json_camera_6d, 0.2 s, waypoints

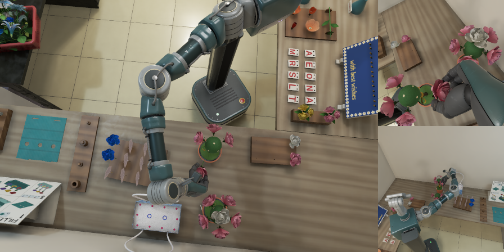R 44 159 888, 20 -50 84, 62 73 28, 14, tips 15 25 124, 15 64 125, 6 44 65, -10 42 58, -22 41 53. Base. Camera 1238, 0 -22 -97
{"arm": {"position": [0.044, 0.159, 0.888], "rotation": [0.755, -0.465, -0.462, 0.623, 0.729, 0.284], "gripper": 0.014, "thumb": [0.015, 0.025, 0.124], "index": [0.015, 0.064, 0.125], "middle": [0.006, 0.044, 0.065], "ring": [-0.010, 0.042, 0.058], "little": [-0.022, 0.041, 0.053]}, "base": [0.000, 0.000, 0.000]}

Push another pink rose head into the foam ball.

{"arm": {"position": [0.029, 0.161, 0.918], "rotation": [0.752, -0.355, -0.556, 0.582, 0.754, 0.305], "gripper": 0.001, "thumb": [0.016, 0.029, 0.123], "index": [0.015, 0.060, 0.124], "middle": [0.006, 0.044, 0.066], "ring": [-0.010, 0.041, 0.060], "little": [-0.021, 0.040, 0.054]}, "base": [0.000, 0.000, 0.000]}
